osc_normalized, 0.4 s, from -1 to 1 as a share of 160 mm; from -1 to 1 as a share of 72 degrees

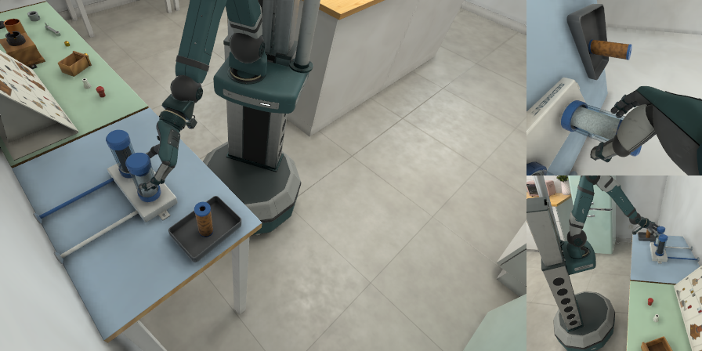R 627 -62 921, 56 -59 -58, 73 68 2, 69, tips 18 1 125, 20 85 126, 4 85 126. Base. Camera 1016 343 1566, -60 -15 -78, -32 95 6

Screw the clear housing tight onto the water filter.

[0.000, 0.000, 0.000, 0.000, 0.000, 0.000, -1.00, -0.032, 0.007, 0.002, 0.014, 0.133, -0.025, 0.000, 0.120, -0.008, 0.000, 0.000, 0.000]
